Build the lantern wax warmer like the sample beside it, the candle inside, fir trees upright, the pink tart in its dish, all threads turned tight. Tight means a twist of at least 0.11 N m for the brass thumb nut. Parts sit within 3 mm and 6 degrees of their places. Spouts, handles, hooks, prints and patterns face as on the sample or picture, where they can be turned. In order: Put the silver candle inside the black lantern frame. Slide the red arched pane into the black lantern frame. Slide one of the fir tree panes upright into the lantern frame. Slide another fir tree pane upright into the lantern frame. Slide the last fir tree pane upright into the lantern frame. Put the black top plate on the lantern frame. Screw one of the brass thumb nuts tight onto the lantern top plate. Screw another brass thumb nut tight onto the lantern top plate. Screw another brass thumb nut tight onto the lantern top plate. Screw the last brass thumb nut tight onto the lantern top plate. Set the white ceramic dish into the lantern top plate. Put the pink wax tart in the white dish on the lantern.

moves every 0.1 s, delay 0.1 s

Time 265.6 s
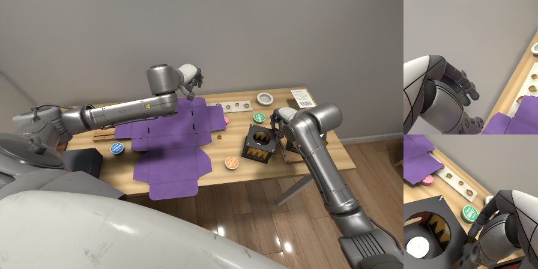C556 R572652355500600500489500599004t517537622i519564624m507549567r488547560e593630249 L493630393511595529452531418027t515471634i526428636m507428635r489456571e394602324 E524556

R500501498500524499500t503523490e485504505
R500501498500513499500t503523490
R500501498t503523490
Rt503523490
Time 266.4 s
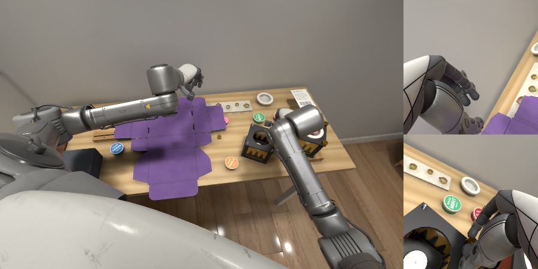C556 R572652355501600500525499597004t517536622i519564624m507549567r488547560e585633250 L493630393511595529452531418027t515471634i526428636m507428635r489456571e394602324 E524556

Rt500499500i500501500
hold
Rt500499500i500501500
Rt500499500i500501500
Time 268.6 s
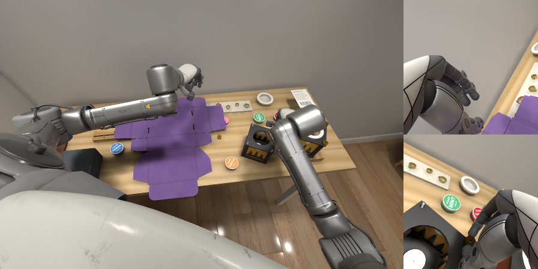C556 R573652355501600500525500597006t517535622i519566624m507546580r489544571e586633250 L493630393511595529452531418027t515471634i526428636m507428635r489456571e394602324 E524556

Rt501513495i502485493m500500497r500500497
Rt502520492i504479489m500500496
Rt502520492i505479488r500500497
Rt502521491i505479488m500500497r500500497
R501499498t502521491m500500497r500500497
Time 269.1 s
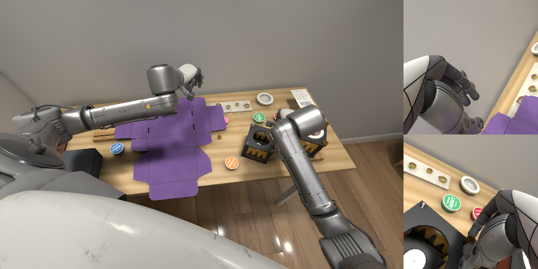C556 R573652355501600500525500597003t517536622i518565623m507547576r489544568e586633250 L493630393511595529452531418027t515471634i526428636m507428635r489456571e394602324 E524556

Rt502521492m500500497r500500497
Rt502521492m500500497r500501497
Rt502521492m500500497r500501497
R501500498t502521491m500500497r500501497
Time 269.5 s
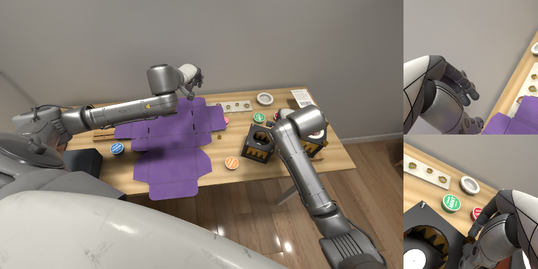C556 R573652355501600500525500597003t517537622i518565624m507547572r489544564e586633250 L493630393511595529452531418027t515471634i526428636m507428635r489456571e394602324 E524556

Rt502521491m500501497r500501497
R501501498t502521492
Rt502521492r500501499
Rt502521492m500501499r500501499
Rt502521492
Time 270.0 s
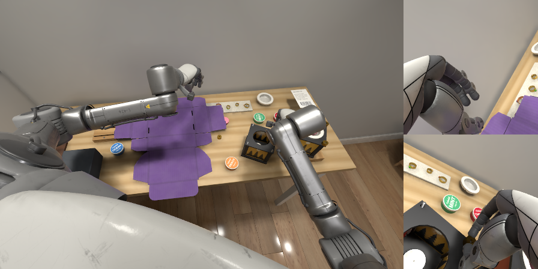C556 R573652355501600500525500597004t517537622i518565624m507548568r489546560e586633250 L493630393511595529452531418027t515471634i526428636m507428635r489456571e394602324 E524556

Rt502521492
R501501498500501501500t502521492
R501501498500503501500t501521491
R501501498500505500500t501521491e500499503
R501501498500510500500t501521491e502497504
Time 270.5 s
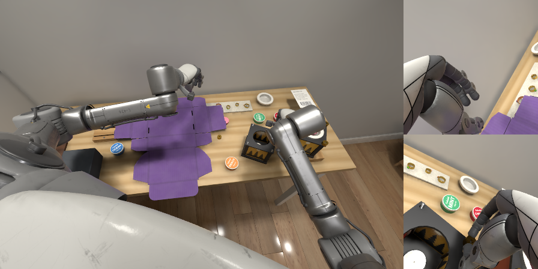C556 R573652355500600500528500596004t517537622i518565623m507549568r489546560e585633250 L493630393511595529452531418027t515471634i526428636m507428635r489456571e394602324 E524556

R501501498500514500500t501521491e502496506
R501501498500513500500t501521491e501497507
R501501498500510500500t501521491e501498506
R501500498500506500500t501521491
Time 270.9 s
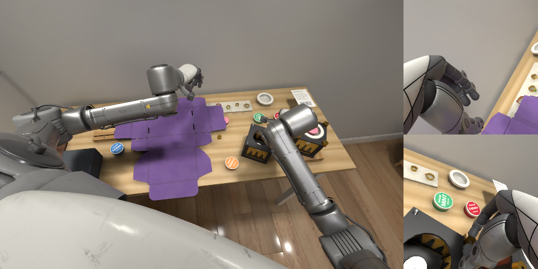C556 R573652355500600500544500590004t517536622i518565623m507549568r489546560e586632252 L493630393511595529452531418027t515471634i526428636m507428635r489456571e394602324 E524556

Rt501521491i504479488
Rt501521491
Rt501521491
Rt501516494i502484492
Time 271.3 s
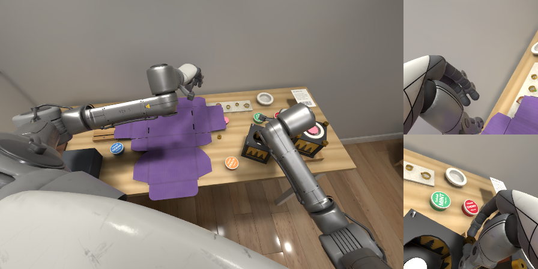C556 R573652355501600500546500589004t517536622i521565623m507549568r489546560e586631252 L493630393511595529452531418027t515471634i526428636m507428635r489456571e394602324 E524556

Rt500505498i499494497
Rt500499500i499500500
R500501498500500501500i498501500
Rt500499500i499501500
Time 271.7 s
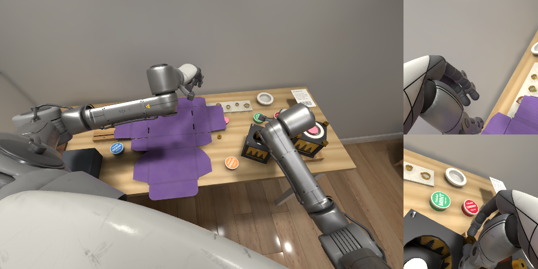C556 R573652355501600500547500588006t517535622i520566624m507549568r489546560e586631252 L493630393511595529452531418027t515471634i526428636m507428635r489456571e394602324 E524556

R501500498t500499500
Rt499496500i499502499
Rt499495500i499505499m500499504r500499503
Ri498505499m500499506r500499506
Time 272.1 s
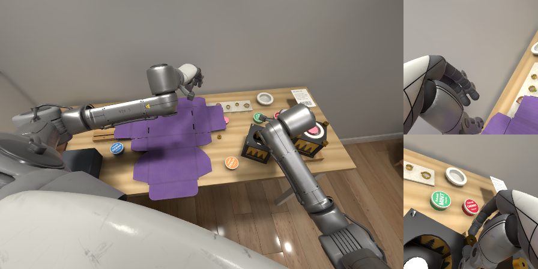C556 R573653354500600500547500588009t517533622i519568623m507549568r489546560e586632252 L493630393511595529452531418027t515471634i526428636m507428635r489456571e394602324 E524556

Ri498504500m500500506r500499506
Rt500499501i499501501m499500507r500499506
Rm499500506r500499505
Rm500499505r500498504
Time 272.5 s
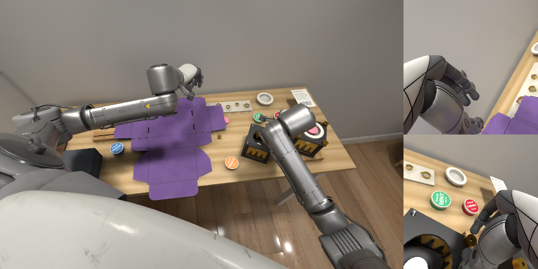C556 R573653354500600500547500588014t516530622i518573623m507548576r489545567e586632252 L493630393511595529452531418027t515471634i526428636m507428635r489456571e394602324 E524556

Ri500499500m500500502r500499503
Rm500500502
Rm500500501
Lt499504501i499494501m500504498
Lt497516503i497481503m499517485
Lt496527501i496469501m499523467
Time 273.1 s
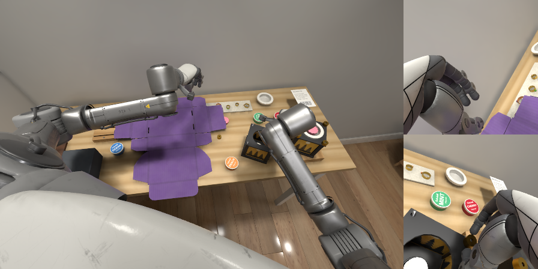C556 R573652354500600500547500588014t516530622i518572624m507547580r489543571e586632252 L493630393511595529452531418027t515472634i526427636m507429635r489456571e394602324 E524556

Lt495531499i493468498m500521456
Lt496525497i494478496m501509465
Li495490497m501500480
Li497497499m500499491
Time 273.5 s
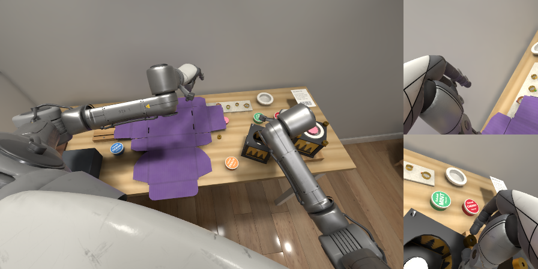C556 R573652355500600500547500588014t516530622i518572624m507547580r489543571e586632252 L493630393511595529452531418066t509505635i519391636m506454590r489456571e394602324 E524556

Lm500500495
R500497499 L501499498t500497500i499502500
R501486499t500499500 L503502496500504502500t501493501i500506501
R503474497501500500500 L506505494499509503500t502491501i500509501
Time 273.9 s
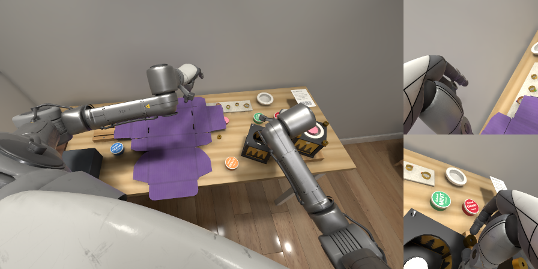C556 R573652355500600500547500588014t516530622i518572624m507547580r489543571e586631252 L493630393511595529452531418072t509509633i516389635m506453581r489456571e394602324 E524556

R510467493506500498500t500500499 L509507492498512504500t502490500i500510500
R519466488512499496500t500501500 L511509489498515505500t502490500i500510500
R528470484516499496500e524502471 L512510488498517505500t502490497i500510497
R534475481517499496500 L513511489498517505500t502490494i500510494
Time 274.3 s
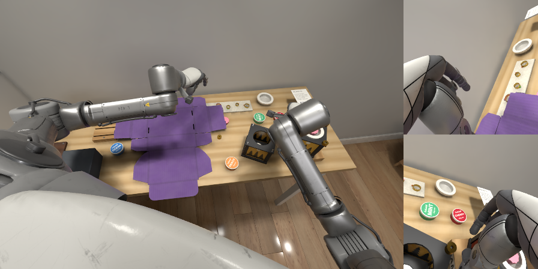C556 R579638352504599513546487588014t516530622i518572624m507547580r489543571e593631246 L497635389509596525434525429051t511495634i516403635m506453580r489456571e393596328 E524556

R540482478515499495500 L513511489498517505500t503489490i500511490
R546488477511499495500 L512511489498518504500t502490491i500510491
R548494477505499495500t500499500e529492463 L511511489497518504500t502490494i500510494
R550498477501500496500e530488466 L511512489497517504500t502491498i501510498
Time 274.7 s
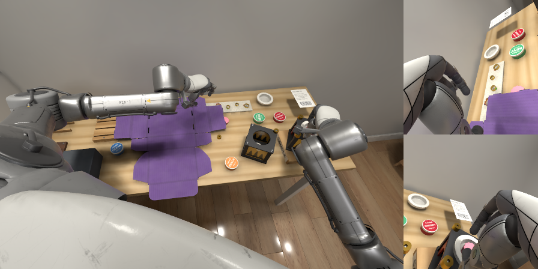C556 R594631345510595530543469585013t516530622i518572624m507547580r489543571e600632233 L502639385508598521418518446032t514483625i516416626m506453580r489456571e394592332 E524556

R551501478499500496500e529486469 L511512490497517504500i501506499
R550501478498500496500 L512512490497518504500i501505500
R549498478497500497500 L512512489497518504500t500497500
R545497479497499498500 L511512489497517503500t501497499i500502500
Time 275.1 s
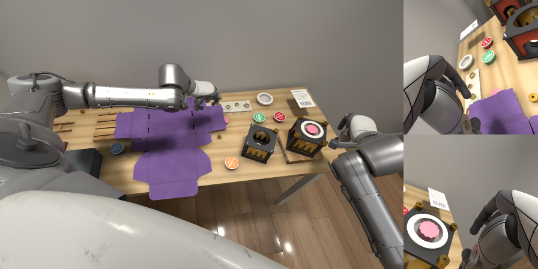C556 R616631335515594530541467585014t516529622i518572624m507547580r489543571e613626218 L507645381506599515405511469019t515475623i517425623m506453580r489456571e397584338 E524556

R536497483497499498500 L511512489497517503500t500499499i501506499m500500499
R526498488 L511513489497517503500t500499500i500501500m500499500
R513498494499501499500 L511514490497517503500t500496500i500503499
R503498498 L511514490497518503500t500499500i499498500
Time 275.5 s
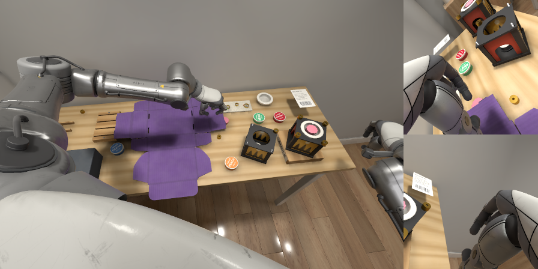C556 R632630328517595526539469587014t516529622i518572624m507547580r489543571e621619209 L511652376504599509400505495015t516473622i518430623m507453580r489456571e404578345 E524556

L511515489497518503500e529489517
R499499499 L512515488497518503500t500501500
L512515489497517502500
L512514489497516502500
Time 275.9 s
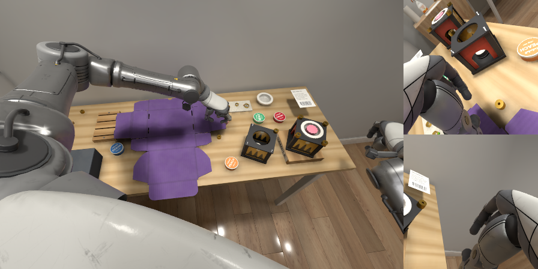C556 R633630327518595525539470587014t516529622i518572624m507547580r489543571e621618209 L516659371502600504402501522015t516471622i518428623m507453580r489456571e415574352 E524556

L509511491498513502500
L506508493498509501500
L503503496499505500500
L500500498
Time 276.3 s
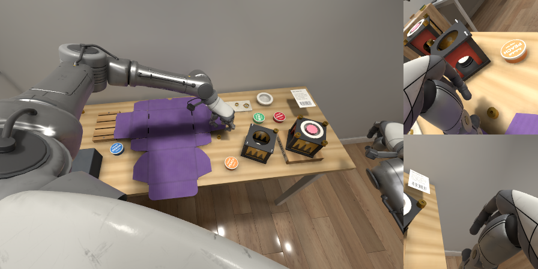C556 R633630327518595525539470587014t516529622i518572624m507547580r489543571e621618209 L520664368500600500409500541015t516471622i518428623m507453580r489456571e424577353 E524556

hold
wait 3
R499499500
L499500499
hold
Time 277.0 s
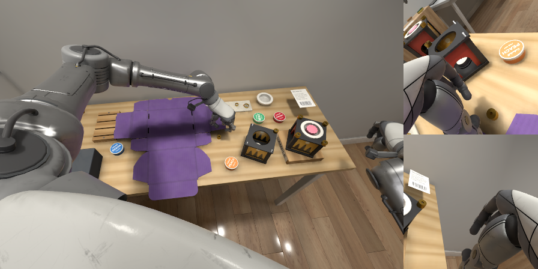C556 R633630327518595525539470587014t516529622i518572624m507547580r489543571e621618209 L521665367500600500409500542015t516471622i518428623m507453580r489456571e424577353 E524556

L499499499
R499499499
hold
L498504497
L495512493
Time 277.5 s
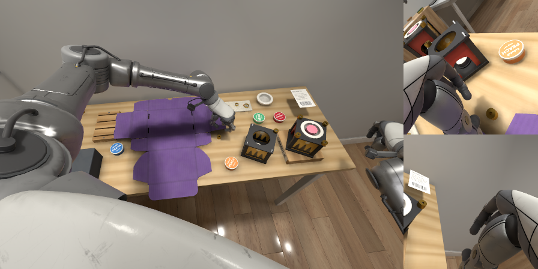C556 R633630327518595525539470587014t516529622i518572624m507547580r489543571e621619209 L520666367500600500409500542015t516471622i518428623m507453580r489456571e424578353 E524556

L494518491e501509497
L495521494e504510497
L497520497500500500500
L498516498
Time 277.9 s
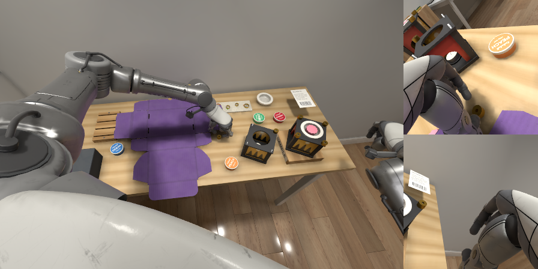C556 R633630327518595525539469587014t516529622i518572624m507547580r489543571e621619209 L519674365500600500409500542015t516471622i518428623m507453580r489456571e424581352 E524556

L500509499
L500504499
hold
L499499499
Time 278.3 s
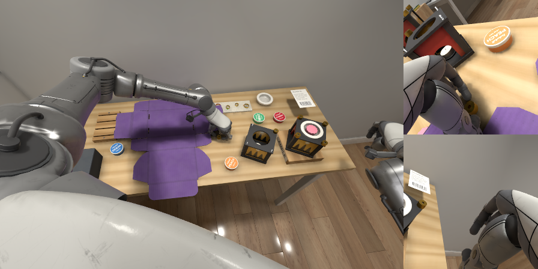C556 R633630327518595525539470587014t516529622i518572624m507547580r489543571e621619209 L519678365500600500409500542015t516472622i518428623m507453580r489456571e426584351 E524556

hold
Lt500497500i500503500
Lt501495500i501504500
Li501504500
Lt501495500i501505500
Lt501495500i500504500
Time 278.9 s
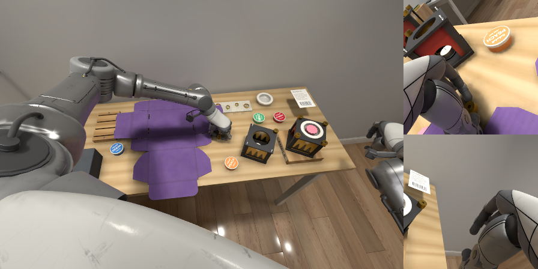C556 R633630327518595525539470587014t516529622i518572624m507547580r489543571e621619209 L519677365500600500409500542010t517468622i518431623m507453580r489456571e426584351 E524556

Lt501495500i500504500
Lt500499500i500501500
Lt500498499i500504498m500500499r500500499
Lt500495498i501506497m500500496r500500497
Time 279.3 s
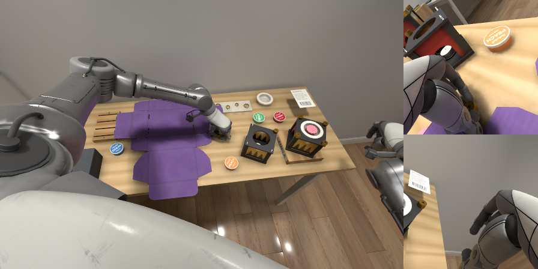C556 R633630327518595525539470587014t516529622i518572624m507547580r489543571e621619209 L519677365500600500409500542005t517465623i519433624m507453580r489456571e426584351 E524556

Lt500493497i501508496
Lt500492497m500500497r500500497
Lt500492498i501507498m500500497r500500497
Lt500493498m500500497r500500497
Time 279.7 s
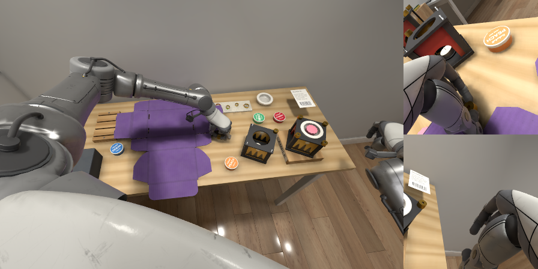C556 R633630327518595525539470587014t516529622i518572624m507547580r489543571e621619209 L519677365500600500409500542004t517464622i519435623m507453576r489456568e426584351 E524556

Lt500493498m500500497r500500497
Lt500492498i501508497m500500497r500499497
L500492499t500492498m500500497r500499497
L500479499500499500500t500491498m500500497r500499497
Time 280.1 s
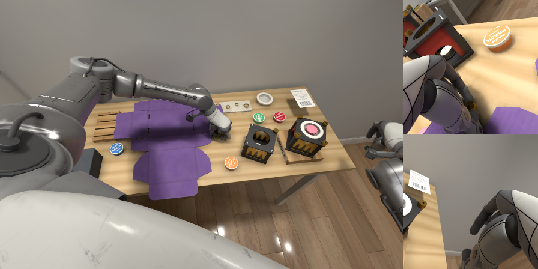C556 R633630327518595525539470587014t516529622i518572624m507547580r489543571e621619209 L519677365500600500409500542004t517464622i519435623m507453573r489456564e426584351 E524556

L501473497500494500500t500491497m500500497
L504477494500487500500t500491497m500499497r500499498
L506483492500483500500t500492497
L507487491500481500500t500492497r500499499
